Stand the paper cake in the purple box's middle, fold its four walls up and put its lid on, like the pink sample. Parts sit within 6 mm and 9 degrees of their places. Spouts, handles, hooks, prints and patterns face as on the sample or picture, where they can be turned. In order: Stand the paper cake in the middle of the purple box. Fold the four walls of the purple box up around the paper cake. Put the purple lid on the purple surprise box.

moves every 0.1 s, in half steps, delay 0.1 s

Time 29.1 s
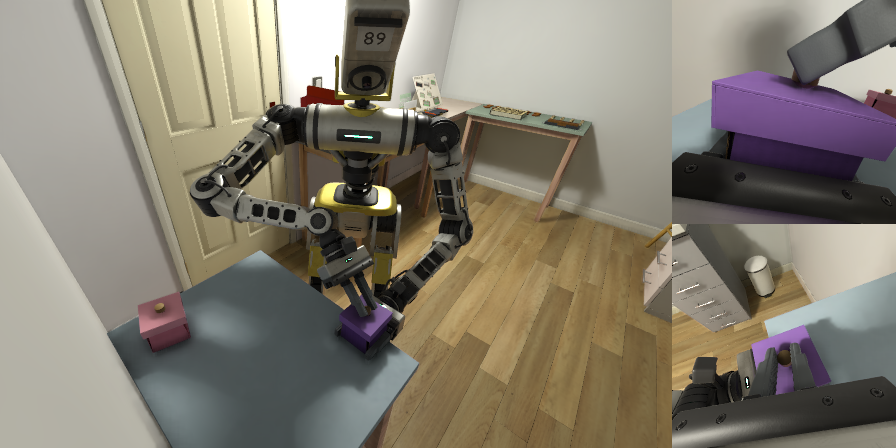C533 R525626363549566442423501436018e431589418 L516644355434500425425500566075e600630449

hold
L500502500
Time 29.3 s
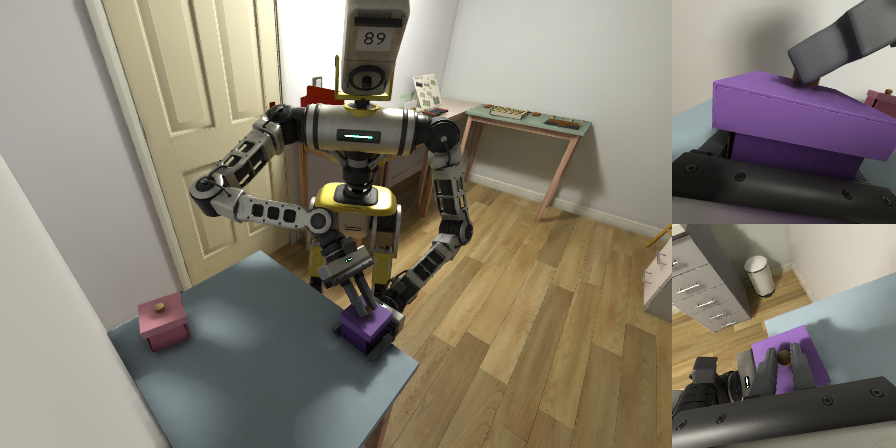C533 R525626363549566442423501436018e431589418 L517644355434500424424500566095e600630449

hold
R500502500 L506502508
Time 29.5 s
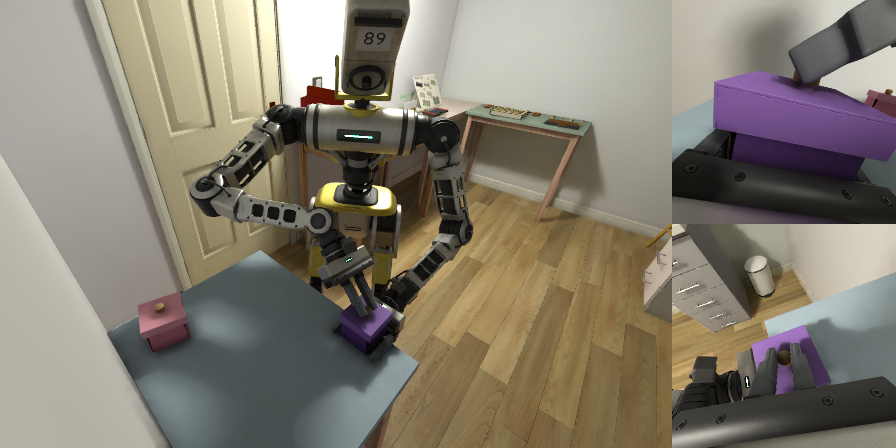C533 R525626363549566442423501436018e431589418 L517644355434500424424500566095e601630449

R499498499 L520498523
R491496492 L535492538501500499500
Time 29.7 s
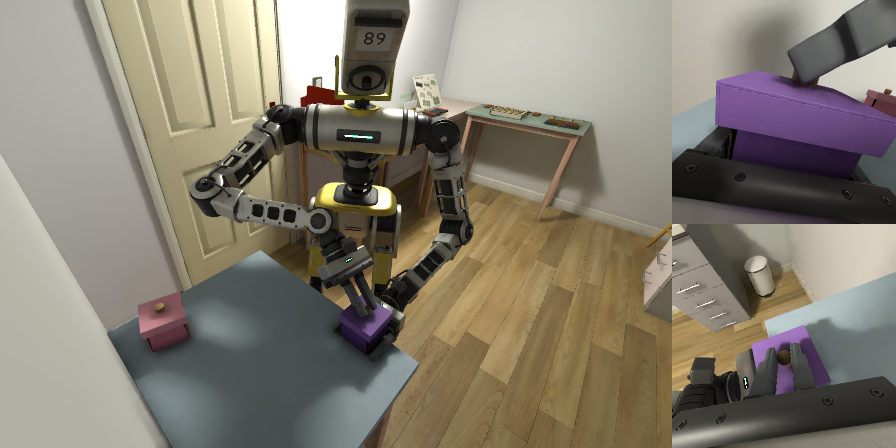C533 R525626363549566443423501436018e431589418 L517644356434500425425500566094e601630449

R474496477 L545484551504500496500
R455498463 L544480549507500493500
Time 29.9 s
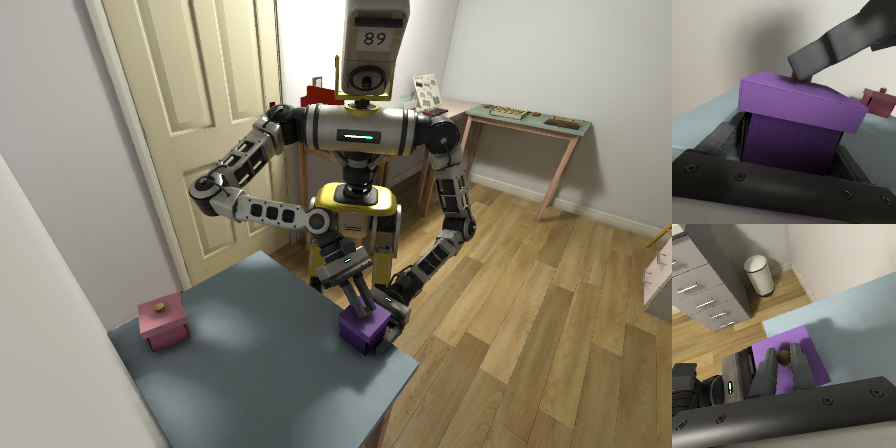C533 R524625361548566443423501436018e430588418 L522643361434502425425500566094e604629454

R436500454 L534482539506500494500
R423500449500502500500 L521490524504500499500
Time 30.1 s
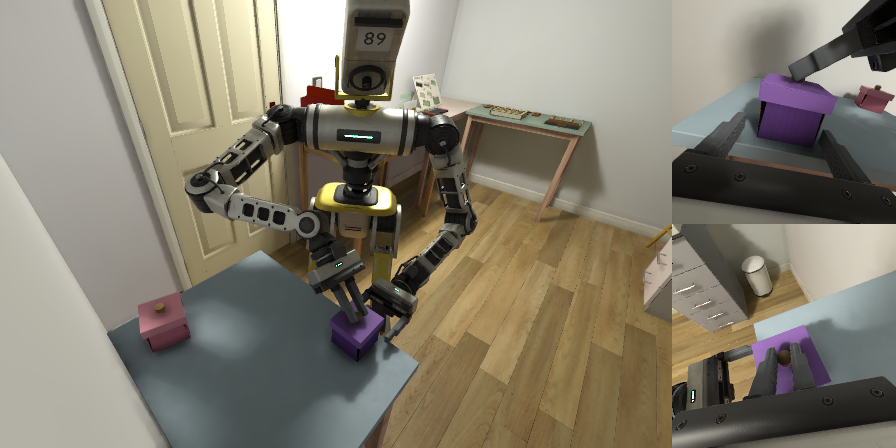C533 R519625357548566443423501436018e428587419 L526640366434506425425500566094e608629461

R415498449 L507496510501500499500
R411500454e459468521 L501498501
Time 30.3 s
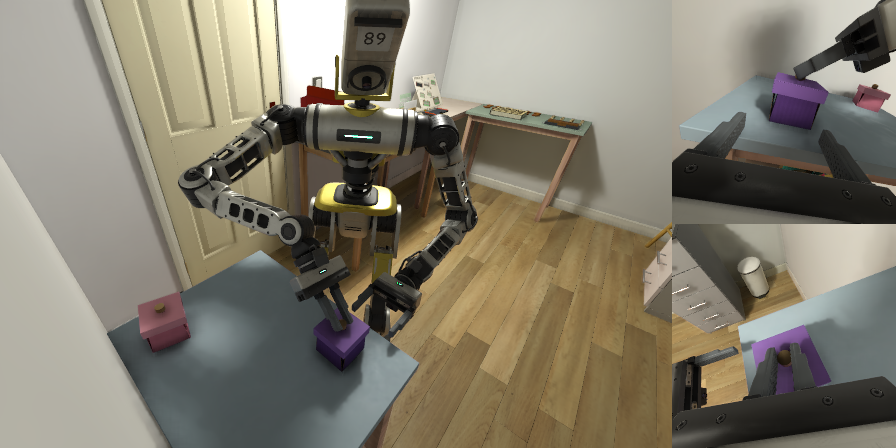C533 R510625351548566442423501437018e424584421 L528640368435507425425500566094e609628465

R408500459499502501500 L499500499500500500500
R409498461 L500500500
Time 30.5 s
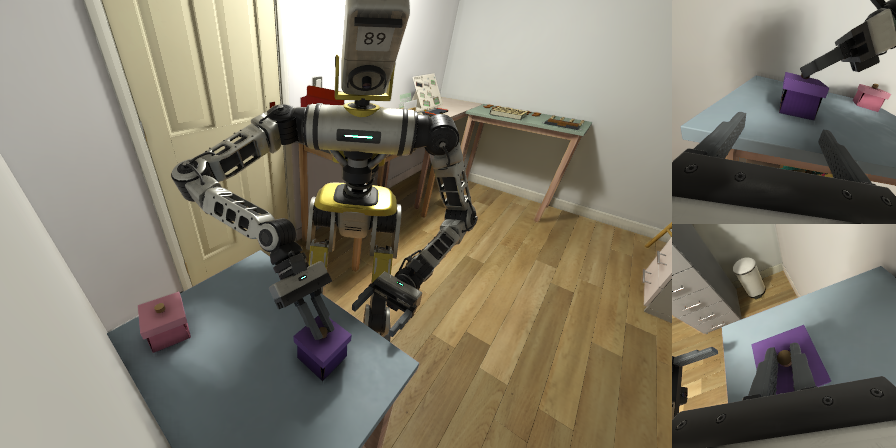C533 R500625346548566442423501437018e419581423 L528639368435507425425500566094e609628466

R414500462500502500500
R426502469
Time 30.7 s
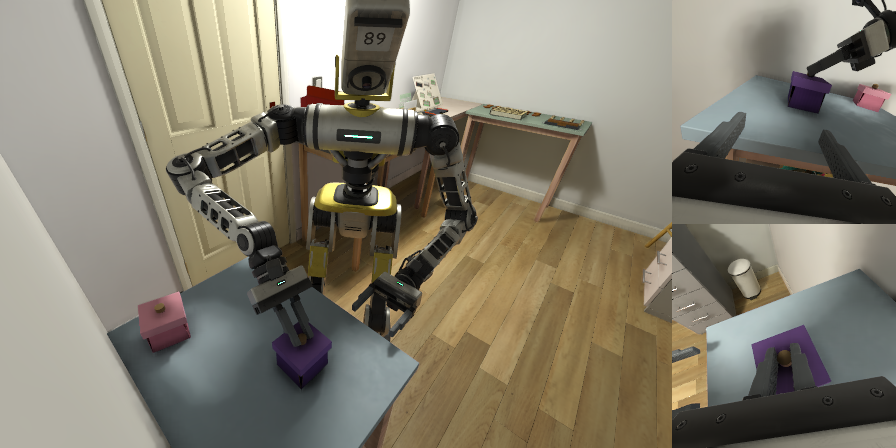C533 R490625342547566442422500437018e416579426 L528639368435507425425500566094e609628466

R446500478500502500500
R466500486
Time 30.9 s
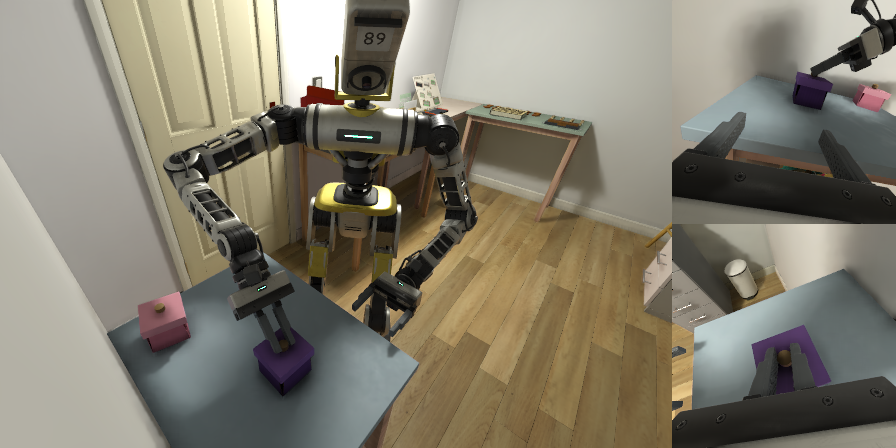C533 R483626339547566442422501438018e414577427 L528639368435507425425500566094e609628466

R486504494
R499508499
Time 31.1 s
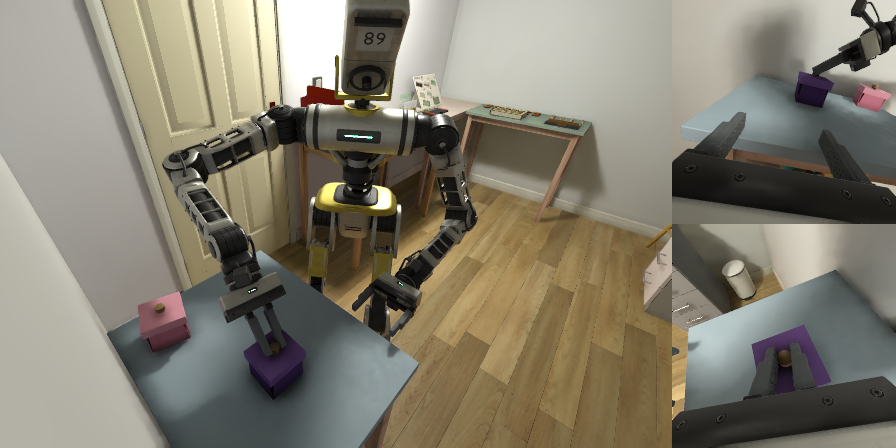C533 R480625338547566441421500438018e413577428 L528639368435507425425500566094e609628466

R500506500
R500506500500500500517
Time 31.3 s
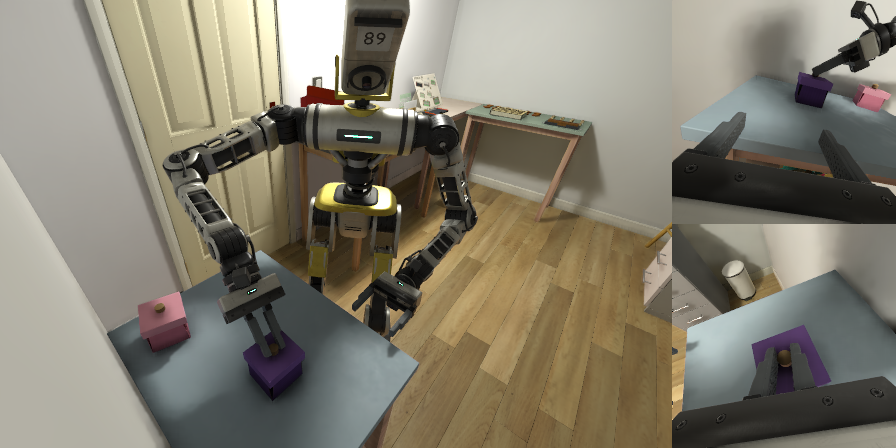C533 R480626338547566441421500438018e413577428 L528639368435507425425500566094e609628466

hold
hold
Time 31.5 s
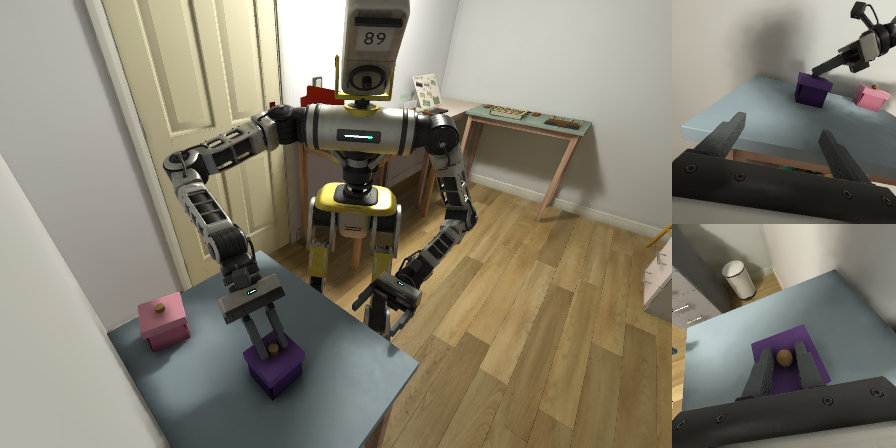C533 R480626338547566441421501438035e413578428 L528639368435507425425500566094e609628466

R501500501
R499488504
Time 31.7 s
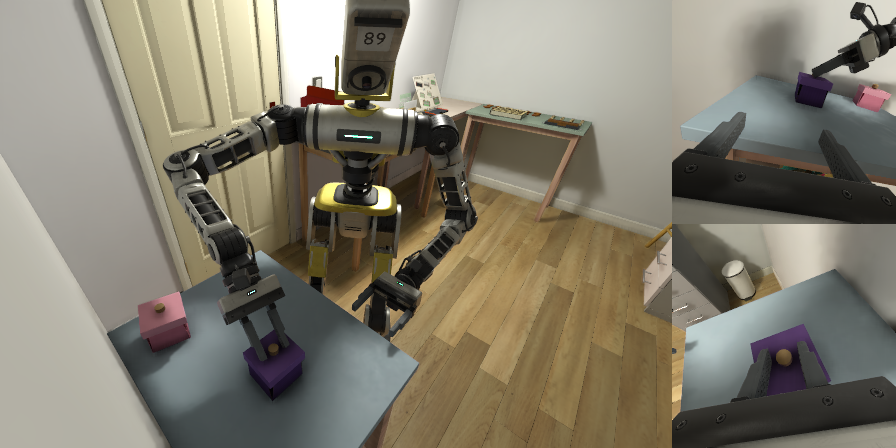C533 R480626338547566441421500438035e413578428 L528639368435507425425500566094e609628466

R492466511
R480450526
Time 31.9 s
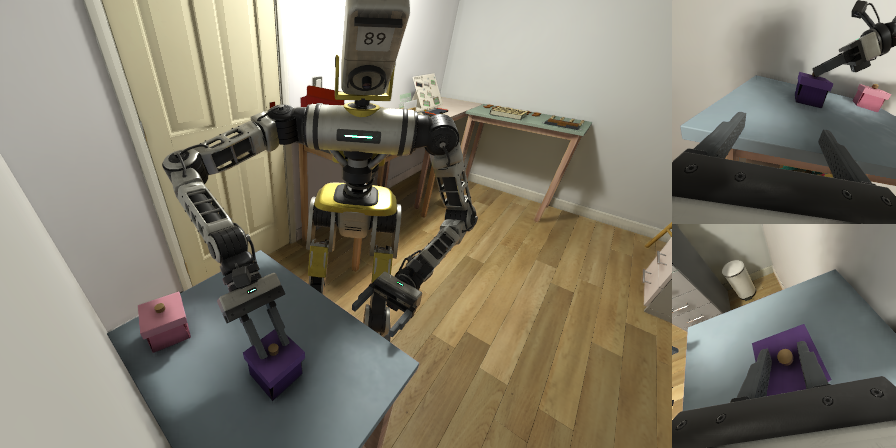C533 R480625339547566441421500438035e413577428 L528640368435507425425500566094e609628466

R465448547
R455452562e449468562
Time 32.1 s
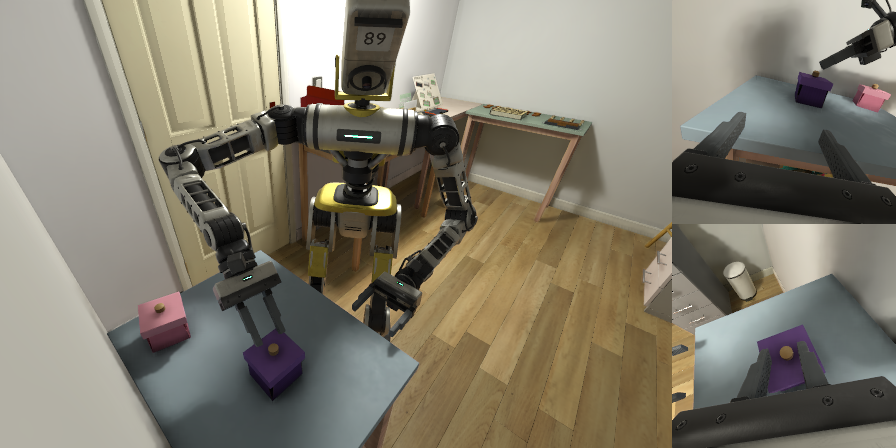C533 R477619342547566441421500438035e410575431 L528639368435507425425500566094e609628466

R449456568e451466569
R456466561
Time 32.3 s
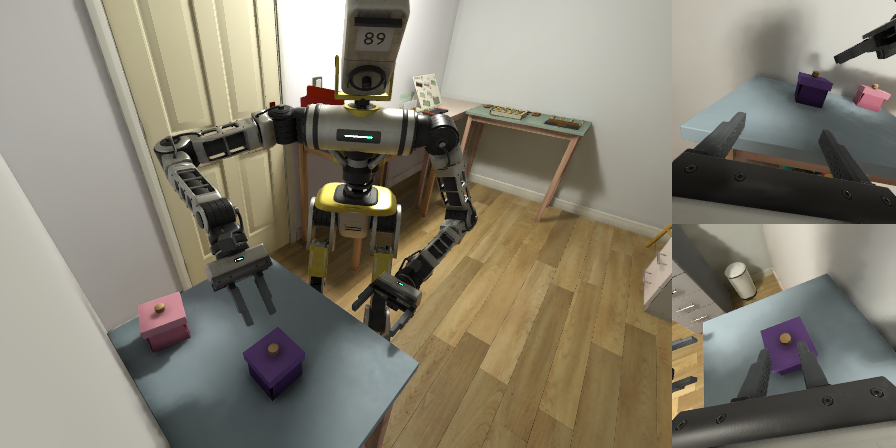C533 R472614349547566441421500438035e404572437 L528639368435507425425500566094e609628466

R466474548
R480484531
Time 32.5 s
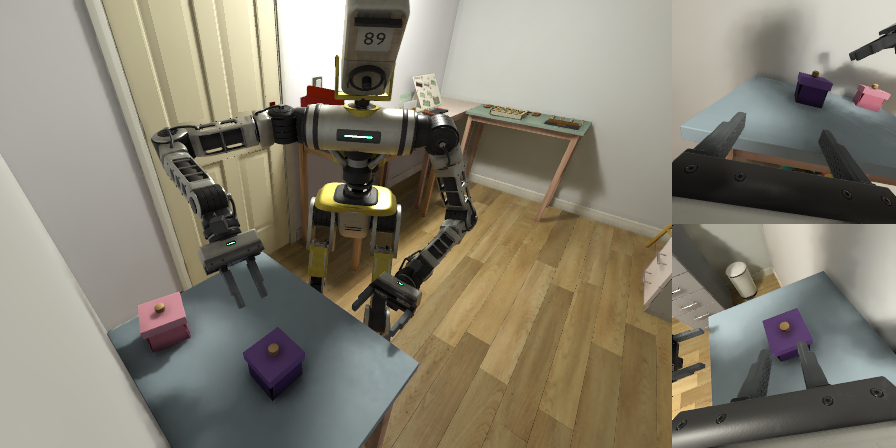C533 R466610357547566441421500438035e399568447 L528639368435507425425500566094e609628466

R492492514
hold
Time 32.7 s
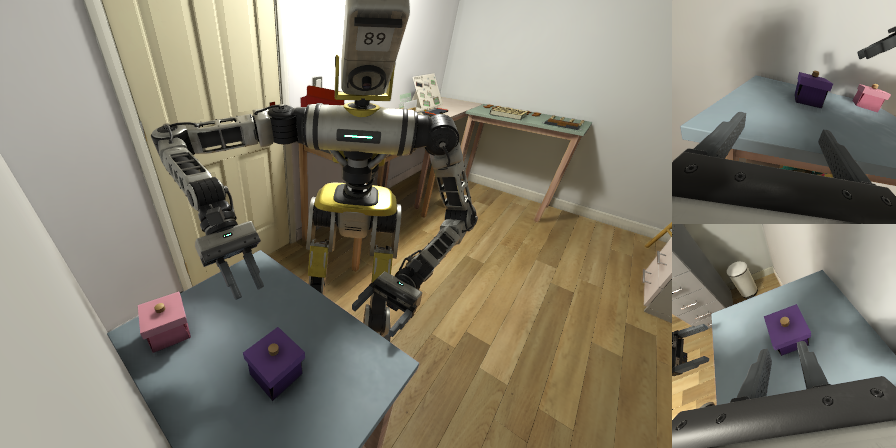C533 R465609358547566441421500438035e398568449 L528639368435507425425500566094e609628466

hold
hold
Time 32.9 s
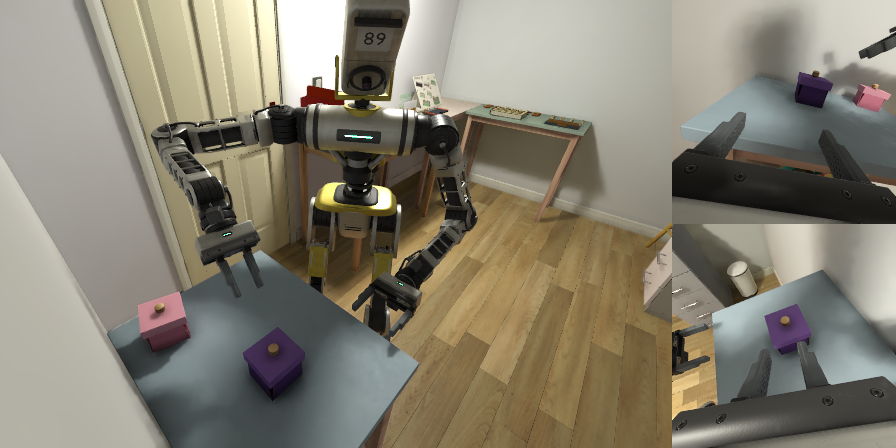C533 R465609358547566441421500438035e398568449 L528639368435507425425500566094e609628466

hold
hold
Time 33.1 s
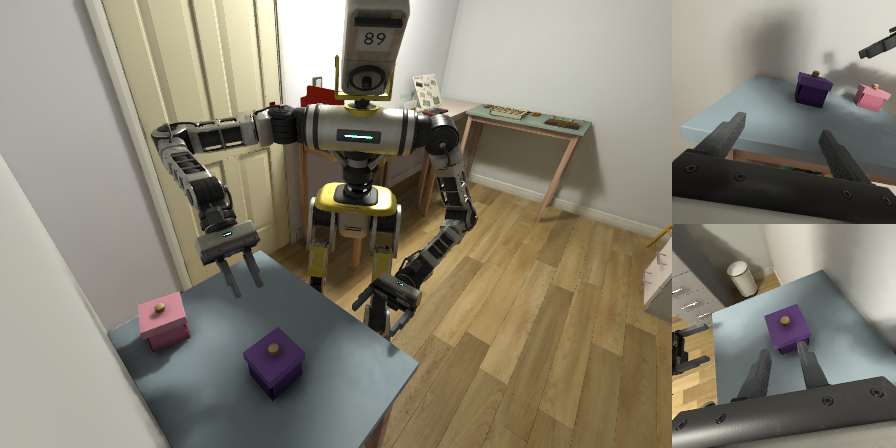C533 R465609358547566441421500438035e398568449 L528639368435507425425500566094e609628466

hold
hold
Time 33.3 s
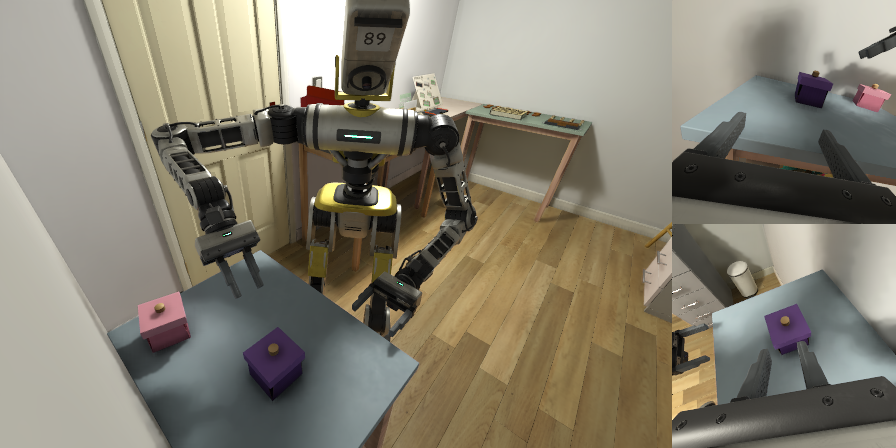C533 R465609358547566441421500438035e398568449 L528639368435507425425500566094e609628466

hold
hold
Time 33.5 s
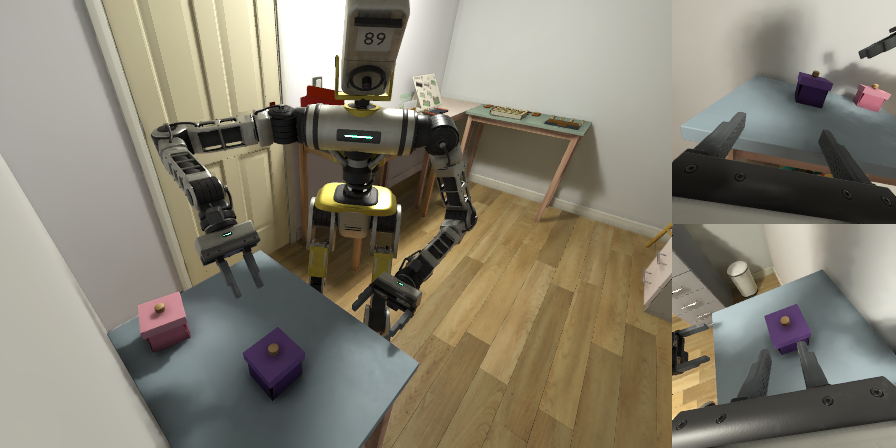C533 R465609358547566441421500438035e398568449 L528639368435507425425500566094e609628466

done
